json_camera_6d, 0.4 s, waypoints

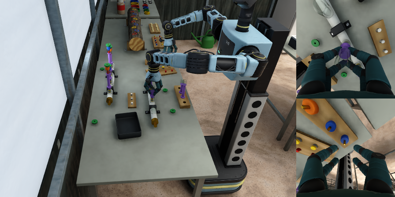R 172 -327 1800, 16 87 46, 65 -45 62, 36, tips 19 -26 131, 19 26 131, -19 26 131, -19 -26 131. L 31 -41 1375, 0 83 55, -90 -24 36, 8, tips 18 11 127, 19 -13 129, -19 -4 127, -19 5 127. Base. Camera 904, 2 -79 -61
{"right": {"position": [0.172, -0.327, 1.800], "rotation": [-0.747, -0.202, 0.634, 0.646, -0.448, 0.618], "gripper": 0.036, "thumb": [0.019, -0.026, 0.131], "index": [0.019, 0.026, 0.131], "middle": [-0.019, 0.026, 0.131], "ring": [-0.019, -0.026, 0.131]}, "left": {"position": [0.031, -0.041, 1.375], "rotation": [-0.429, 0.500, -0.752, -0.903, -0.237, 0.358], "gripper": 0.008, "thumb": [0.018, 0.011, 0.127], "index": [0.019, -0.013, 0.129], "middle": [-0.019, -0.004, 0.127], "ring": [-0.019, 0.005, 0.127]}, "base": [0.000, 0.000, 0.000]}

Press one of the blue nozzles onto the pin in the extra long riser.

{"right": {"position": [0.168, -0.301, 1.818], "rotation": [-0.743, -0.212, 0.635, 0.651, -0.450, 0.611], "gripper": 0.037, "thumb": [0.019, -0.026, 0.131], "index": [0.019, 0.026, 0.131], "middle": [-0.019, 0.026, 0.131], "ring": [-0.019, -0.026, 0.131]}, "left": {"position": [0.031, -0.044, 1.372], "rotation": [-0.429, 0.519, -0.739, -0.903, -0.232, 0.362], "gripper": 0.000, "thumb": [0.018, -0.021, 0.106], "index": [0.019, 0.034, 0.086], "middle": [-0.019, 0.035, 0.088], "ring": [-0.019, -0.034, 0.088]}, "base": [0.000, 0.000, 0.000]}
